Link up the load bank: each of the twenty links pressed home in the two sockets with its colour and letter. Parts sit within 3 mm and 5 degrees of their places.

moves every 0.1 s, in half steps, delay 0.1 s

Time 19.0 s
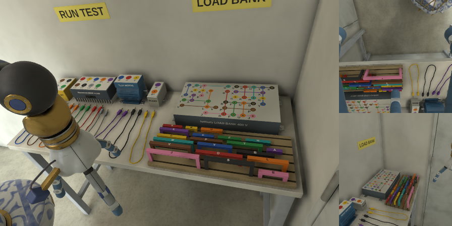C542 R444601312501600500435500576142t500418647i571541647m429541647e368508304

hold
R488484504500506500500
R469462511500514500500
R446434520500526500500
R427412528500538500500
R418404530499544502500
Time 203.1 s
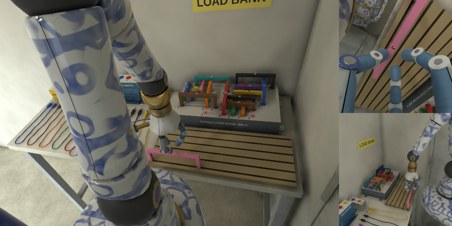C542 R478637363501600502529498596022t500480647i516509647m484510646e468508316

hold
R500500500
R501516501
R503536503499500501500
R503538503
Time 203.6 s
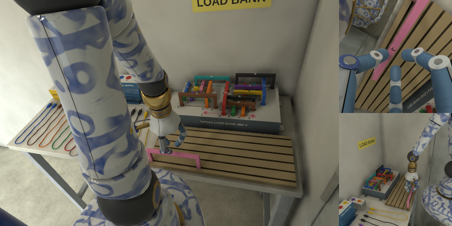C542 R478640363501600502529498596022t500480647i516509647m484510646e469509321

R503530503499500501500t500502500i499499500m501499500
R500520500t500505500i496497500m504498500
R499512501
Rt500500499i495497500m504498500
Rt500499500i501500500m504497500
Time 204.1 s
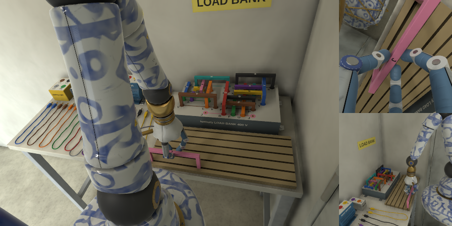C542 R478646364500600501529499596016t500483647i513508647m486509647e470511327

Rm504497500
Rm505497500
Rm505496500
Rm506496499
Rm506495499
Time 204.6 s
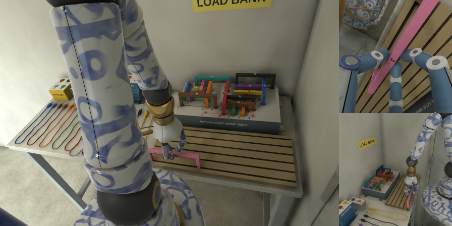C542 R478646364500600501529499596015t500481647i514508647m491506648e470511327

Rt500514493i484491490m517489488
R500496500t500529482i467481473m532480469
R501488499t500540470i459476455m540475447
R501478499i463478459m538475451
R501470499m537475452
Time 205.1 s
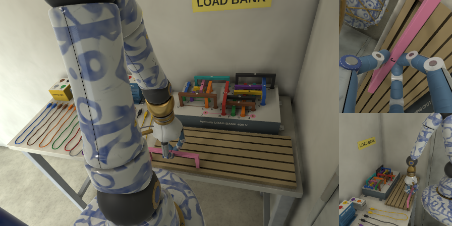C542 R479644364500600501529499596004t500484646i506505642m497505645e470510324

R515466511
R536464527
R566466548
R590468567
R607470579
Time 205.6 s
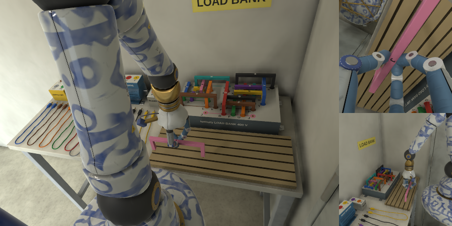C542 R489635371500600501529499596004t500484646i506505642m497505645e473510323

R612472585
R616476586500498497500
R616478586
R605484580
R592490568
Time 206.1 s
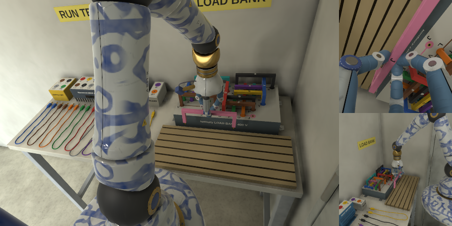C542 R519629393500600500528500596004t500484646i506505642m497505645e485518339

R567496550
R542504532
R518506516
Rt500538471m536475454
R501500501
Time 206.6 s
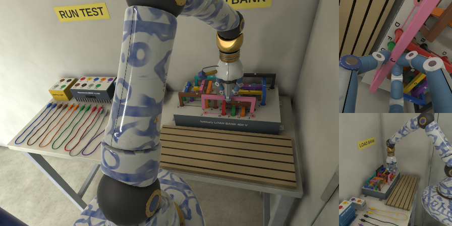C542 R532629402501600500528500596004t500484646i506505642m497505645e491524345

hold
hold
R500502500496504498500
R501506501490506495500
R503508503490504495500
R501508501
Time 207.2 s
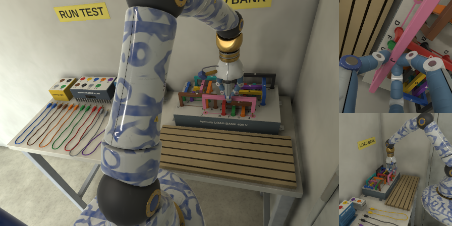C542 R532630403503600496531503595004t500484646i506505642m497505645e490525348

R501508499
R499508499
R500510500
R500510500
R500510500
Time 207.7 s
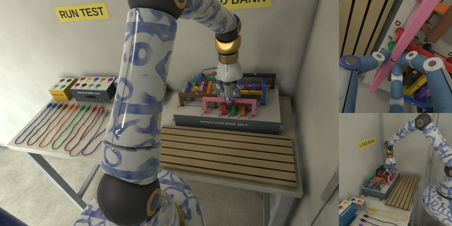C542 R532632403504600495531504595004t500484646i506505642m497505645e490526349

R500514500
R500516500
R500516500
R500520500t500538471i465479461m535474455
R500524500
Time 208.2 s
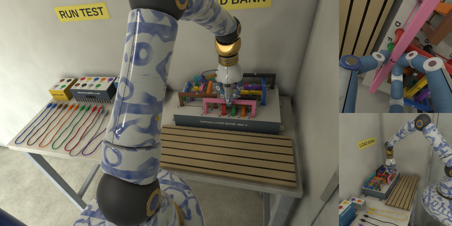C542 R532634403504600495531504595003t500484645i506505642m497505645e491527350

R500526500t500537472m537475452
R499526501
R501500501
R500500500
hold
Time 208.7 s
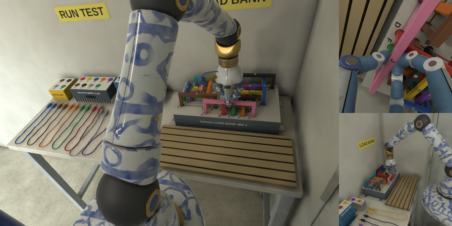C542 R533635403504600494531504595003t500484645i506505642m497505645e491527350

hold
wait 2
R500500500t500530481i471482473m531479467
Rt500511495i488493493m513492491
R500498500t500499500i500500501m500500501
Rt500499500i501500500m499500500
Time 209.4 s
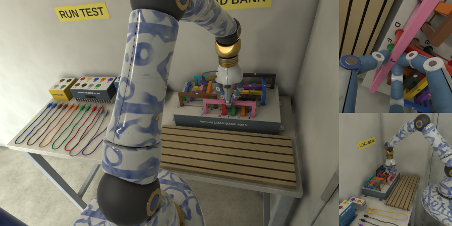C542 R532634403504600495531504595006t500482646i507505643m496506646e491527350

Rt500499499i501500499m499500499
Rt500499499i501501499m499500499
R500494500t500496499i504502500m495502499
R499486499t500495500i507503502m489504500
R497472497500498500500t500496501i508503503m487505501
R495460491500492500500t500497501i508503503m489504501
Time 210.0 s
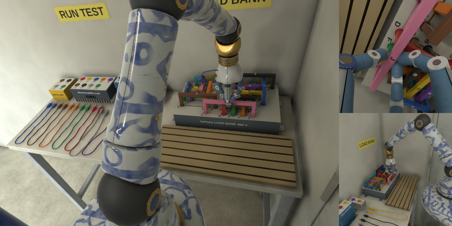C542 R532633402504600495531504595019t500476646i513508644m489509645e490526349

R485442478501476501500t500492501i511505502m489505501
R476428465501458501500t500487500i513508501m487506500
R467416449500446503500t500484500i516509500m485508500
R460412439500440503500t500483500i517510500m484509500
R458412436500440503500t500482500i517510500m483510500
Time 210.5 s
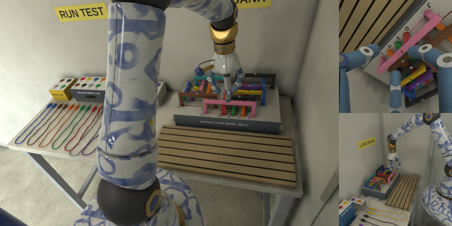C542 R526615394504600497498503600056t500461646i530517646m470518646e483514331

R458416436500440503500t500482500i517510500m483510500
R460424439498438504500t500482500i516510500m483510500
R464434446498440504500t500482500i516509500m484509500
R473454462500444506500t500483500i516509500m484509500
R480472478501452504500t500484500i516509500m484509500
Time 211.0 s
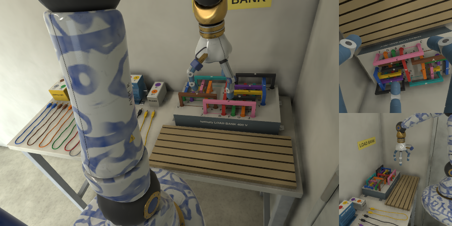C542 R516595379503600500446501584114t500433647i555532647m445532647e473507312

R491488490500470503500i514508500m487508500
R497496497499488501500t500493500
Rt500497500m497502500
Rt500499500
hold
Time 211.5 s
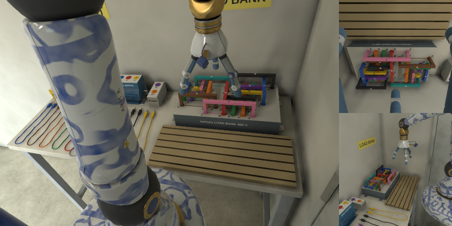C542 R514592377501600501431500573142t500418647i572541647m429541647e472507310

hold
hold
hold
hold
hold
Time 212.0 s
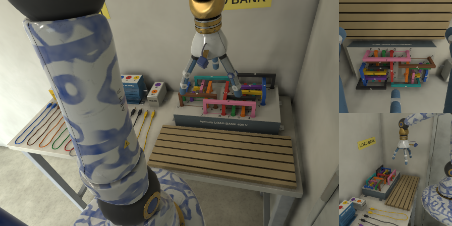C542 R514592377501600501431500573142t500418647i571541647m429541647e472507310

hold
hold
hold
hold
hold
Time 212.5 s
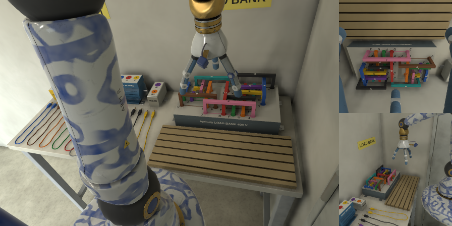C542 R514592377501600501431500573142t500418647i571541647m429541647e472507310

done
